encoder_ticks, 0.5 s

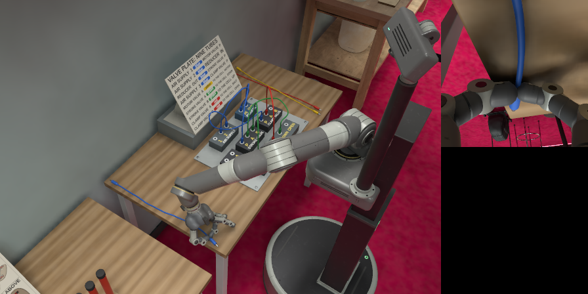R joints -73 72 -37 74 33 84 96, 369 505 846, -38 -1 -92, -18 -98 9, 0, tips 0 -9 157, 30 117 163, 0 12 161, -30 107 170. Torso joints 861. Base. Camera -166 1181 2344, 39 -55 -74, -81 -58 0
1219,2871,1624,2885,2421,3009,3144,0,0,-9,157,30,117,163,0,12,161,-30,107,170,861,0,0,2048

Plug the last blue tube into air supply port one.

1212,2839,1617,2911,2418,3016,3130,0,0,7,147,30,108,170,0,-17,140,-30,99,175,861,0,0,2048
